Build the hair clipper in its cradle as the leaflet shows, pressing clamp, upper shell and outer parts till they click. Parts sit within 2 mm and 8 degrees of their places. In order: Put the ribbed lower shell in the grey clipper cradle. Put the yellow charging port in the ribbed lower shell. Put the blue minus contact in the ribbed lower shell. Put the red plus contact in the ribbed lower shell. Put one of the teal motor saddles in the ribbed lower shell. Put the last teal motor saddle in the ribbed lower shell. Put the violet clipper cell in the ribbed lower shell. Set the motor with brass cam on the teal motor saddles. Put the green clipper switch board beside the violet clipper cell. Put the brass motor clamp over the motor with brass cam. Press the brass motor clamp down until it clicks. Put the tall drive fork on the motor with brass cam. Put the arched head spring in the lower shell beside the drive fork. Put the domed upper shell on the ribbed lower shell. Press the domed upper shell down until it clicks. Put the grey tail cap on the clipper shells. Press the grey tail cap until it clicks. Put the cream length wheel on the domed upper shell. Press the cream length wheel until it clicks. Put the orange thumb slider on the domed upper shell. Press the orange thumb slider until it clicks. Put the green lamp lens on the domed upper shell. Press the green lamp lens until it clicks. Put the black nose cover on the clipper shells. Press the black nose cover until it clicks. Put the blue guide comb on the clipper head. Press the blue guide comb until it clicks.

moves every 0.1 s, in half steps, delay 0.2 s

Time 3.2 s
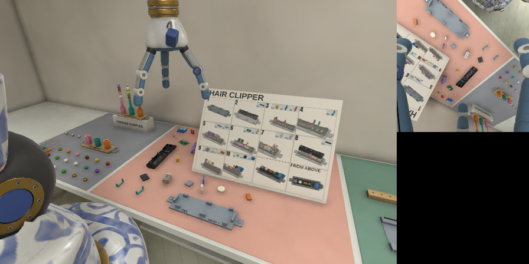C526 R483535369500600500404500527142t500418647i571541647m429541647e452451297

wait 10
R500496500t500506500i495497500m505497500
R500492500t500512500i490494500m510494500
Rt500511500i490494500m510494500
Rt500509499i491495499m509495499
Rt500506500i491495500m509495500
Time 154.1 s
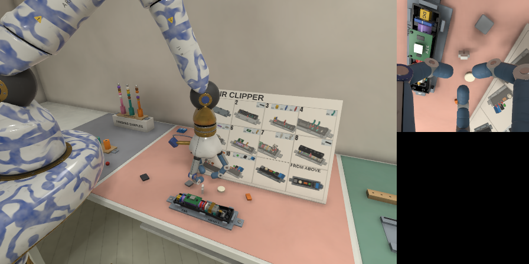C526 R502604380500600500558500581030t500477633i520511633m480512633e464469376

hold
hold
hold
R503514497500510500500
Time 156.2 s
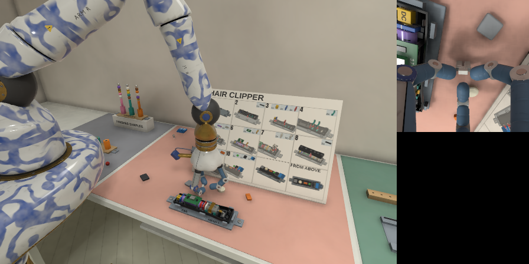C526 R502615380500600500562500578020t500481633i516511633m486508631e470477377

R502460492499502502500
R512446475498508506500
R528440450497516510500
R542454427498524514500
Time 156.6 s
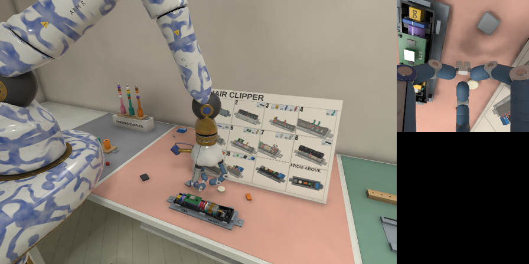C526 R503609378499600500563501577018t500481633i515511632m488507630e468474376

R552478409498530518500
R549502411498530520500
R541516425497524516500
R526526452499516510500i498495498
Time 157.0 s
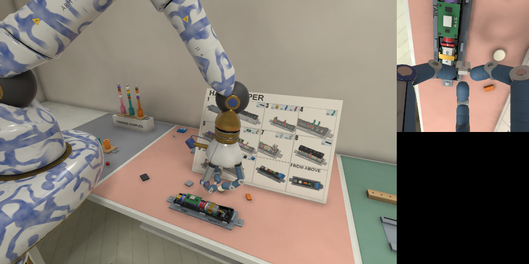C526 R512601362488599500576510564018t500481633i515511632m488507630e469473369

R511532478
R504526495
R502512501
R500502500
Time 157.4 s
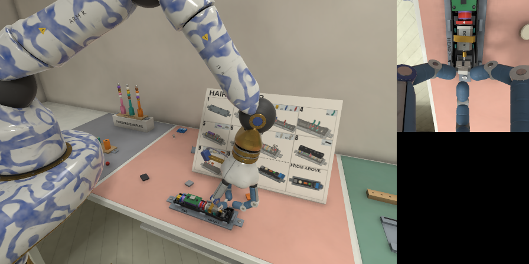C526 R516607353481598501581516556018t500481633i516510633m488507630e477482364

hold
hold
R499502502497494501500
R501502503497490503500
R501508503499492502500
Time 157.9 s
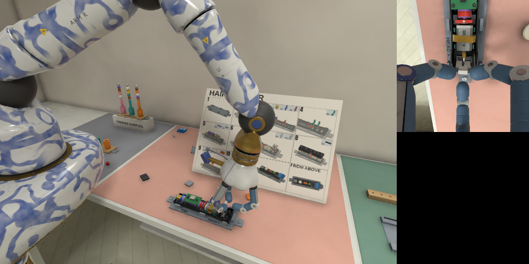C526 R516608353481598500581515556018t500481633i516510633m488507630e478483364

R500512500
R498510499
hold
R499504502
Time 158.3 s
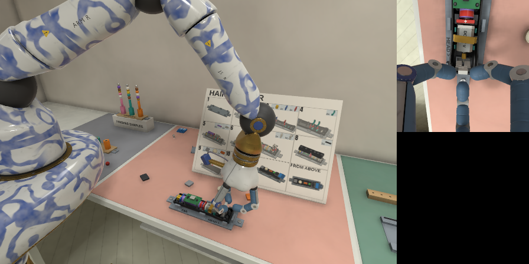C526 R516609354480598499578517560018t500481633i516510633m488507630e478485365

R500504500
R498504499
R498504499
R502504501
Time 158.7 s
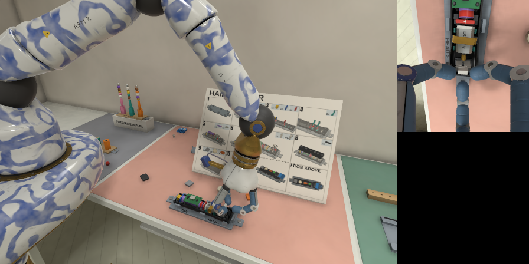C526 R516610354480598499578517560018t500481633i516510633m488507630e479485365

hold
R502502501
R500504500
hold
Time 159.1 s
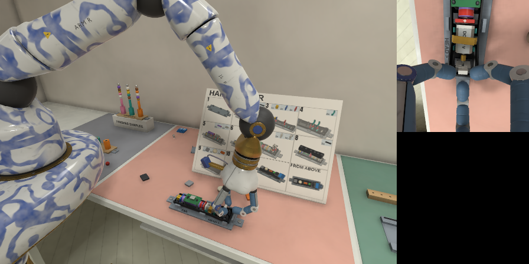C526 R516611354480598499578517560018t500481633i516510633m488507630e479486365

hold
hold
R498500499499500489500
R496502501499500477500
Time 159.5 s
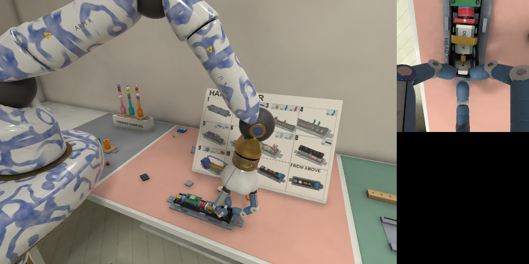C526 R516612354480598499578517560018t500481633i516510633m488507630e479487365

R492500499500500475500
R494500500501500477500
R496502499500500485500
R498504499
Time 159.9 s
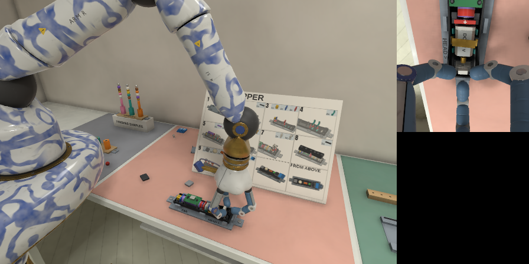C526 R516612354495600498580505560018t500481633i516510633m488507630e477482364

hold
hold
R500500500
hold
Ri499496498
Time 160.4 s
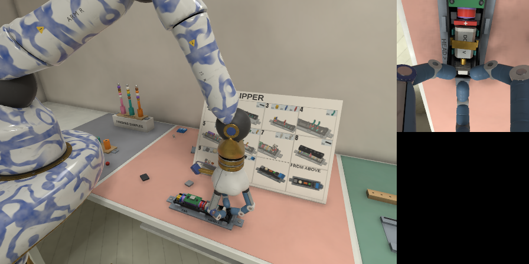C526 R516613354499600498580502560018t500481633i516510633m488507630e476480363

Rt500501499i499499499
Rt500499500i501500500
Rt500498500i501501500m499501500
R500498500t500497500i502501500m498501500
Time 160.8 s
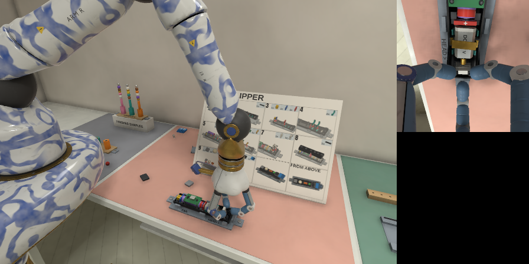C526 R516613354499600498580502560019t500481633i516510633m488507630e476480363

Rt500496500i503502500m494503501
Ri503501500m494504502
Rt500499500m495503502
hold
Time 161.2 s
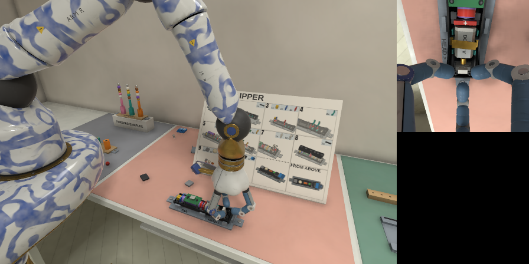C526 R516613354499600498580502560024t500478633i518511633m486508630e476480363

Rm498501501
R497498501
R490484512500498500500
R477468526500494500500
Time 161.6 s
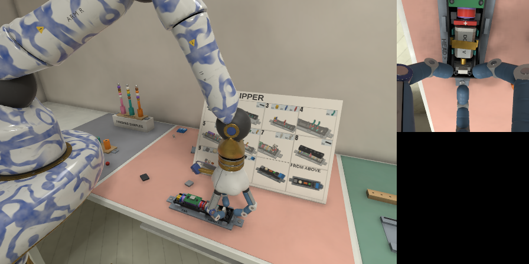C526 R516613354499600498580502560030t500477633i520512633m481511632e476480363

R454466552500488500500
R436472574500484500500
R423476589500480500500
R419478596500478500500
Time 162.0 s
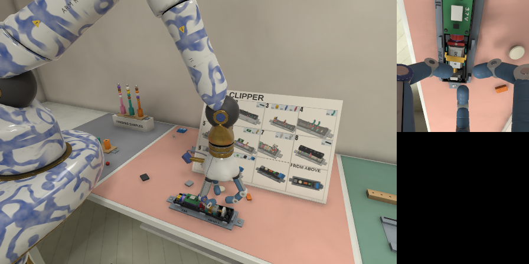C526 R509607362499600498576501565030t500477633i520512633m480511633e471474367

R415478601502478501500
R418480600501478503500
R424482602499478502500
R427484609499476502500e437486566
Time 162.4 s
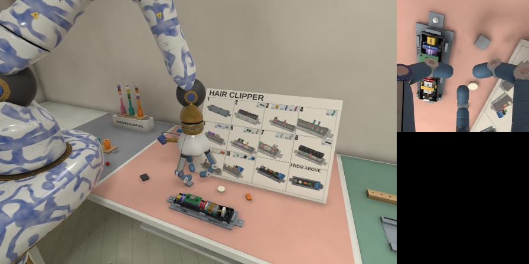C526 R492602382500600499565501576030t500477633i520512633m480511633e460466377

R436486614502474501500e440492563
R446490617502474501500
R459496621502474501500
R470502627502474501500
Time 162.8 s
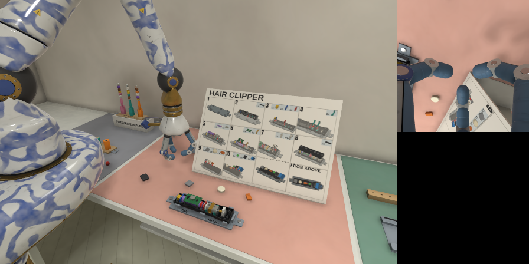C526 R477599406500600499550501587030t500477633i520512633m480511633e446462391

R482506629502476501500
R490508629502478501500
R492512630502482501500
R493514628502488501500
